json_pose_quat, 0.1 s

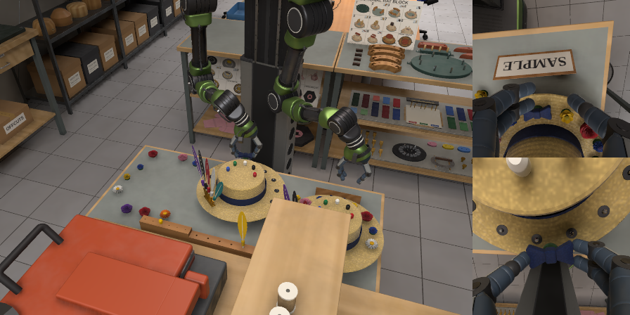R 239 75 113, 2 2 -100, 34 -94 -1, 50, tips 0 -34 145, 12 34 146, -12 34 146. L 191 488 130, 0 0 -100, -3 100 0, 40, tips 0 29 146, 12 -28 146, -12 -28 146. Base. Camera 1324 677 1086, -67 -40 -62, -51 86 -1
{"right": {"position": [0.239, 0.075, 0.113], "rotation": [0.006, -0.985, -0.173, -0.014], "gripper": 0.050, "thumb": [0.000, -0.034, 0.145], "index": [0.012, 0.034, 0.146], "middle": [-0.012, 0.034, 0.146]}, "left": {"position": [0.191, 0.488, 0.130], "rotation": [0.001, -0.015, 1.000, 0.001], "gripper": 0.040, "thumb": [0.000, 0.029, 0.146], "index": [0.012, -0.028, 0.146], "middle": [-0.012, -0.028, 0.146]}, "base": [0.000, 0.000, 0.000]}

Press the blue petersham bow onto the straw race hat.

{"right": {"position": [0.235, 0.099, 0.104], "rotation": [-0.002, -0.994, -0.108, -0.001], "gripper": 0.036, "thumb": [0.000, -0.018, 0.141], "index": [0.012, 0.020, 0.144], "middle": [-0.012, 0.020, 0.143]}, "left": {"position": [0.191, 0.489, 0.130], "gripper": 0.039, "middle": [-0.012, -0.028, 0.147]}}
